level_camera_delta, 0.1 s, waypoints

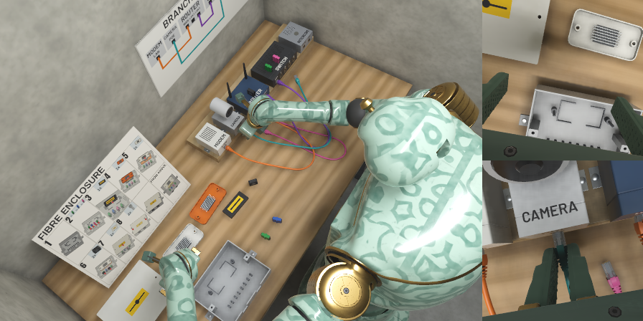R -123 1242 735, -34 91 24, 58 0 82, 12. L -297 1145 233, -22 96 16, 59 0 81, 110. Base. Camera 1303, -10 89 44, 99 11 0

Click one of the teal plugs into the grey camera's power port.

R497499502500500501488 L500501499 B500500500
